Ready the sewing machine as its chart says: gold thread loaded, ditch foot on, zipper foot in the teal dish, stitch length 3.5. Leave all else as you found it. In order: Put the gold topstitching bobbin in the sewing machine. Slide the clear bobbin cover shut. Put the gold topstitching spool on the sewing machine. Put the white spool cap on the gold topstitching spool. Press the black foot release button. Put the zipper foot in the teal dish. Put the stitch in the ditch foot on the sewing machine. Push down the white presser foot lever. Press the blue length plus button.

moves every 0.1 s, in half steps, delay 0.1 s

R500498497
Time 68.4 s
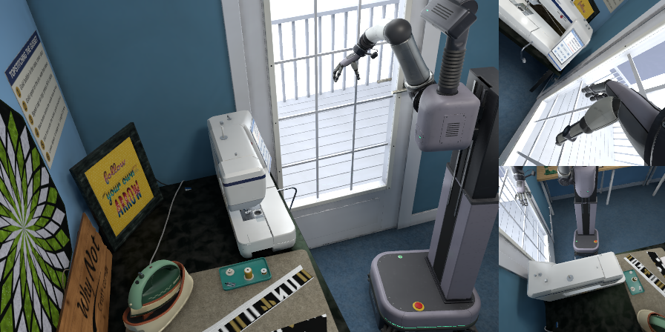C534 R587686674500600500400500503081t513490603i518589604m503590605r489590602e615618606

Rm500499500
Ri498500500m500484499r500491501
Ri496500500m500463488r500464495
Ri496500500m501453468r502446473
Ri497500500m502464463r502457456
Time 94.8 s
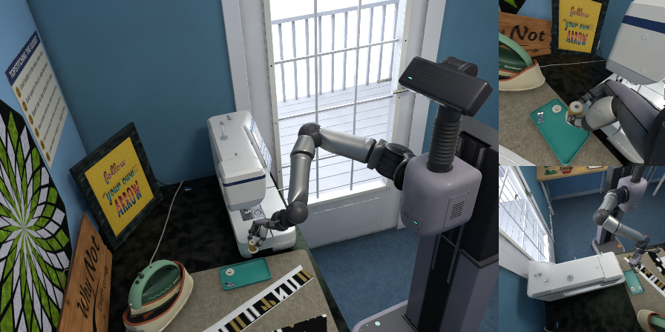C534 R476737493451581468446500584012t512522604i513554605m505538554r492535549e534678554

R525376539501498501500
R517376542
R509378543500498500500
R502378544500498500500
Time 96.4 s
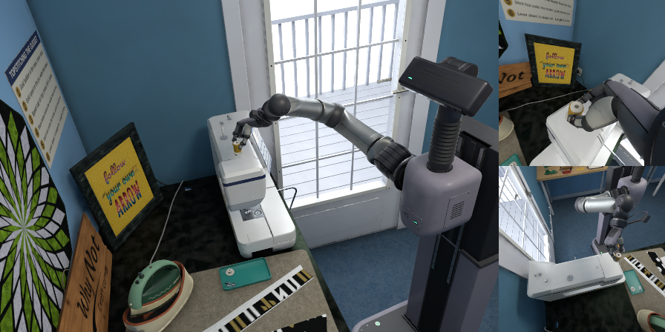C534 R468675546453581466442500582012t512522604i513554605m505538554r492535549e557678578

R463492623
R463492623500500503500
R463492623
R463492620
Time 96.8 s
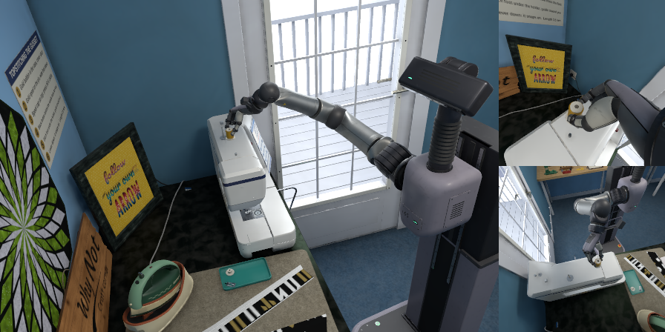C534 R461674568452581466442501582012t512522604i513554605m505538554r492535549e558680579

R465492616
R468496608
R473500595t502508498r500500499
R478510571
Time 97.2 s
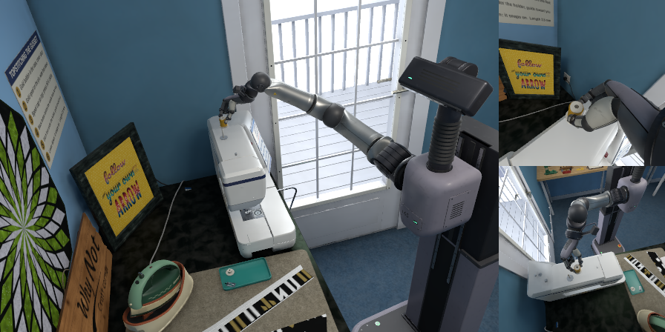C534 R455674587452581465442501581012t512522604i513554605m505538554r492535549e555676576

R487524545
R493526520
R498518507
hold
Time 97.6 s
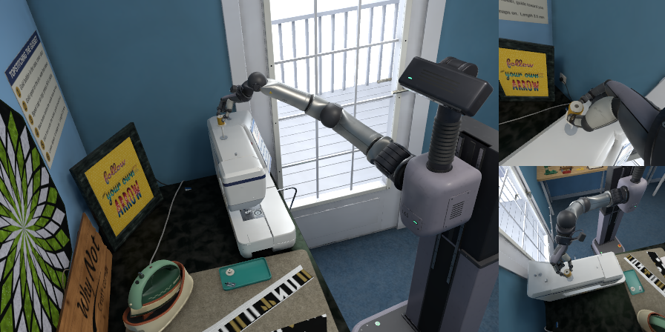C534 R452678594452581466442500582012t513522604i513555605m505538554r492535548e554676576

hold
hold
R503500497
R503502497
R503504497t500507498
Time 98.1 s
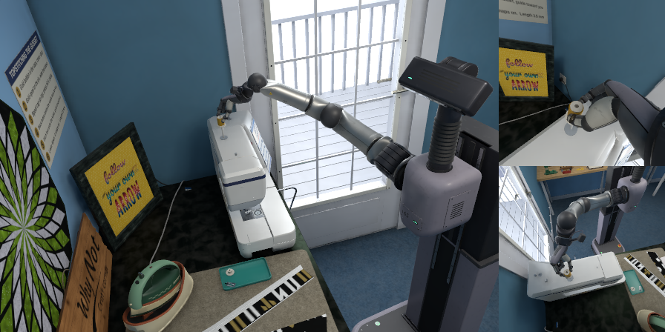C534 R452678594452581466442500582012t513522604i513555605m505538554r492535548e554677576

R503506497
R503506497
R503506497
hold
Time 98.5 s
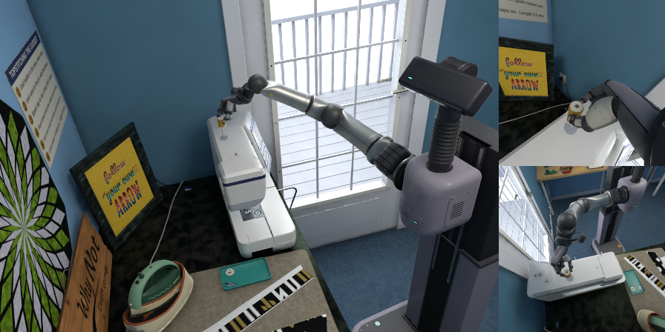C534 R453679594452581466442500582012t513522604i513555605m505538554r492535548e555678577

hold
R500500497
hold
hold
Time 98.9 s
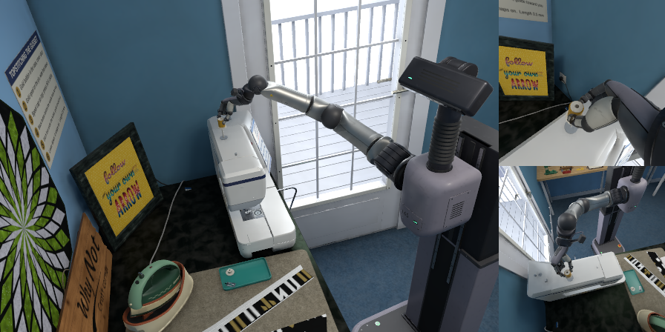C534 R453680593452581466442500582012t513522604i513555605m505538554r492535548e555678577

hold
R501514499
R503530497
R501544499
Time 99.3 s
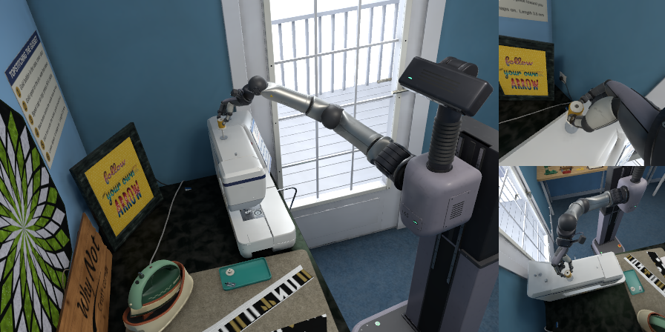C534 R453682593452581466442500582012t513522604i513555605m505538554r492535548e556679578

R501548499
R503544497
R503536497
R503522497
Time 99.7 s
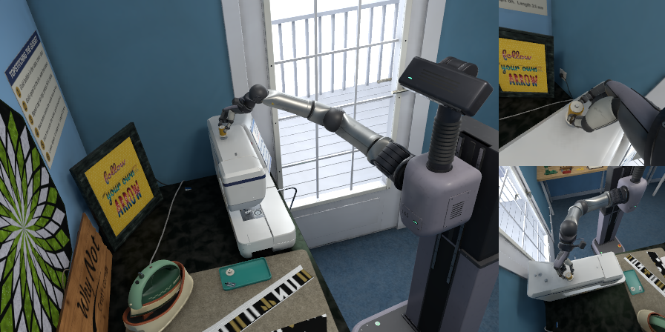C534 R453690594452581466443500582012t513522604i513555605m505538554r492535548e558684580

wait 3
Rt500503499i500496499
R501498499t500499500i500499500
Rt500498500i500501500
Rt500497500i500503500
Rt500496500i500504500
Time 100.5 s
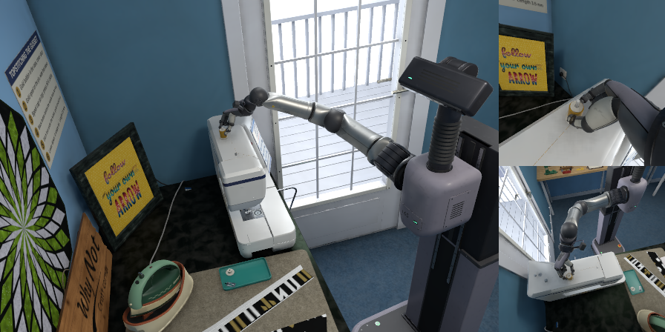C534 R453691594452581466442500582014t513520604i513556605m505538554r492535548e558684580

Rt500494500i500508500m500499502r500499502
Rm500499505r500499504
Rm500499506r500499505
Rm500500505r500500505
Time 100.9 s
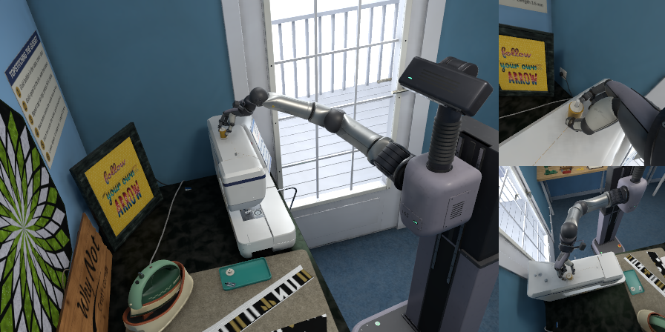C534 R453692594452581466442500582023t513515604i513564605m505537557r492534551e558684580

Rt500499501m500500504
Rr500500502
R500496497
R507484502
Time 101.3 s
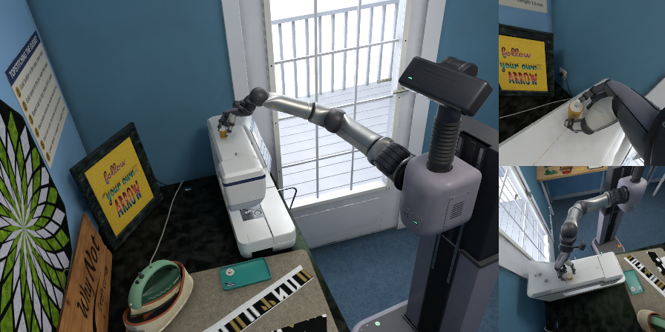C534 R453691594452581466442500582024t513513605i513565605m505537562r492534555e558684580

R521462511
R526454514
hold
R508486503
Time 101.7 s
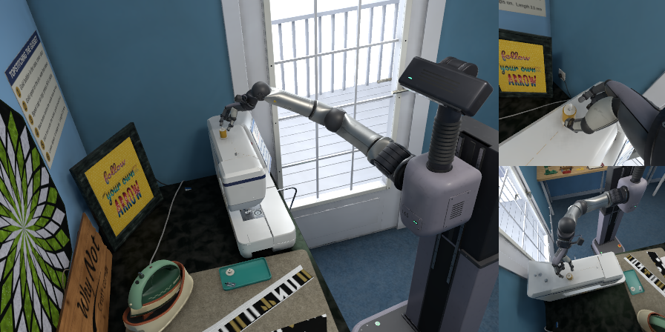C534 R456686596451581466442500582024t513514605i513565605m505537562r492534555e559683580

R501496499
hold
hold
hold
R515490472t500505500i500496500
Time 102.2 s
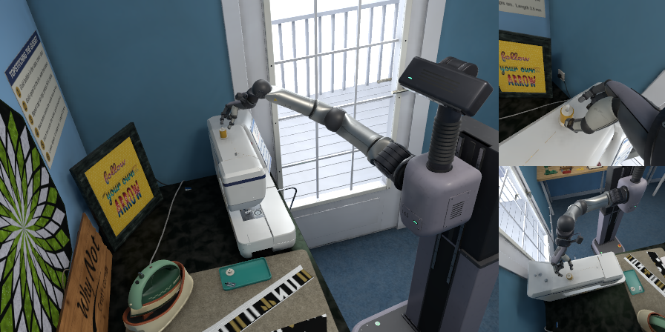C534 R456685596452581466442500582024t513514605i513565605m505537562r492534555e559683580

R529480443t500506500i500495500
R545470416t500506500i500495500
R554466399t500505500i500495500
R555470388501500499500t500505500i500495500
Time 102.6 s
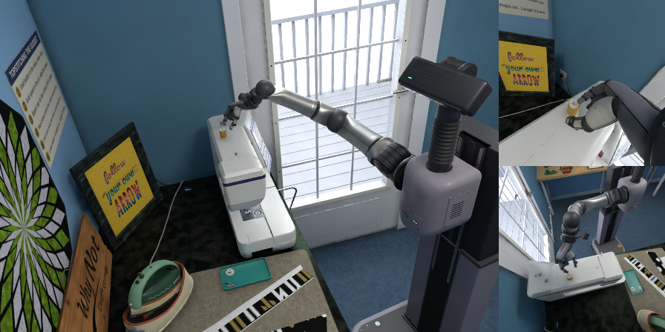C534 R461682586451581466443500582016t513519605i513560605m505537562r492534555e562687582

R552474382502502496500t500504499i500496499
R545486377503506492500t501508498i501492498m500500498r500500498
R538494373505510490500t500502500i500498500m500500501r500500501
R533504370506512486500t500504499i500496499m500500499r500500499
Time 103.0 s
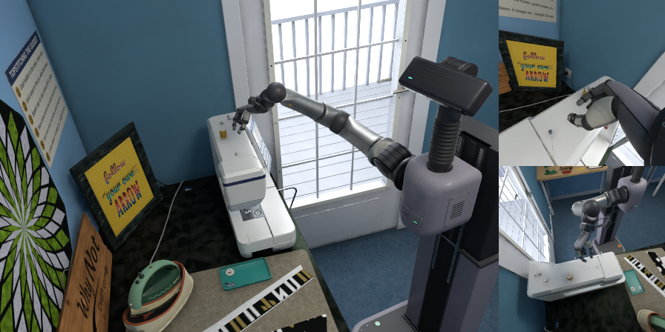C534 R470678566452582469445500583006t513526604i513553604m505537561r492534554e562686582

R530506370508512485500t500504499i500496499m500500497r500500498
R527508370508512485500t499498501i499502501m500500501r500500501e459444464
R527510370508514485500
R527510370508514485500m500500502
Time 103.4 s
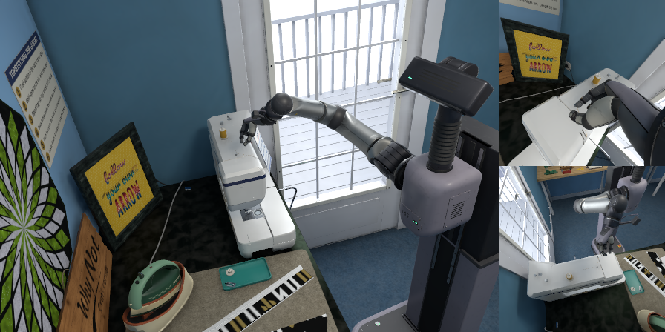C534 R475680544457587476451500587005t513527604i513552605m505536561r492534554e555677577

R526512371508514485500t500498500i500501500m500500501
R520524373506512486500
R511540382506510486500e461434425
R496568406505508490500e469452436
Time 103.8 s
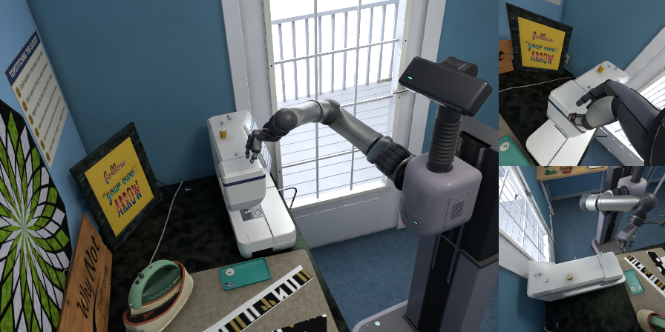C534 R480683522463591484459500591009t512524605i513554605m505536562r492534556e547665564

R480590431
R471608453
R463614463
R460616466
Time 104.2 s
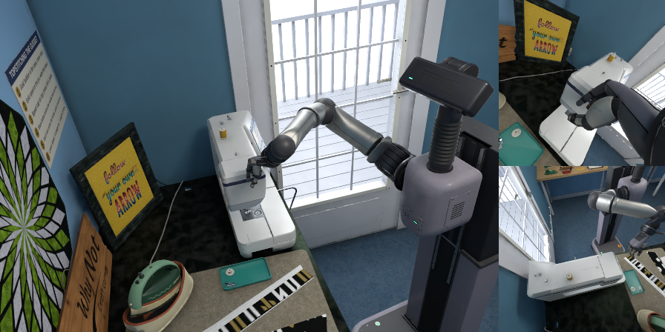C534 R476699510465593486462499592009t512524605i513554605m505536562r492534556e541664556

R460616466
R463618466
R462616467
R462616467
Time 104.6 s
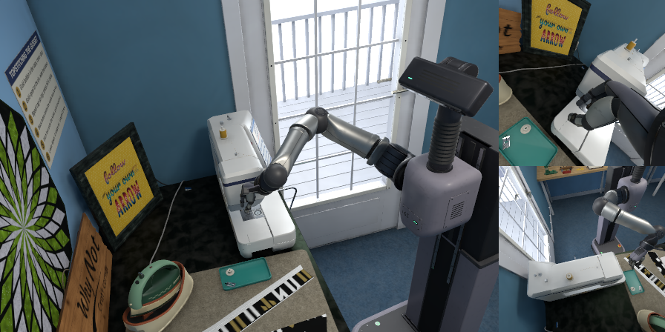C534 R469720504466593486461499592009t512524605i513554605m505536562r492534556e535669549

R462616467
R463616466
R463616466e467558443
R466610469e471562445
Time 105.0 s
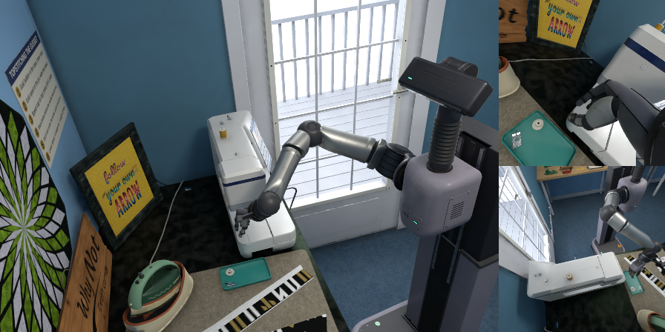C534 R462741499466593486461499592009t512524605i513554605m505536562r492534556e528677538

R471602475
R482586484
R492570491
R499544496
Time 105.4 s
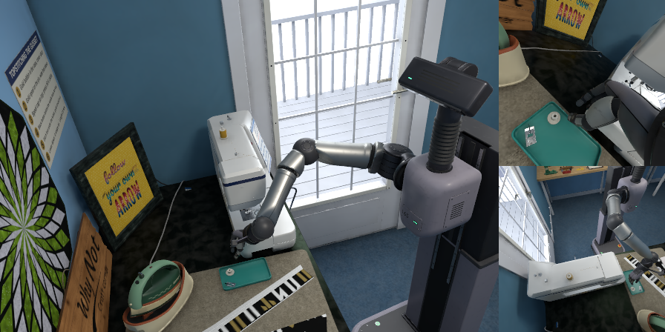C534 R457759495466593486461500592009t512524605i513555605m505536562r492534556e525686530

hold
hold
hold
hold
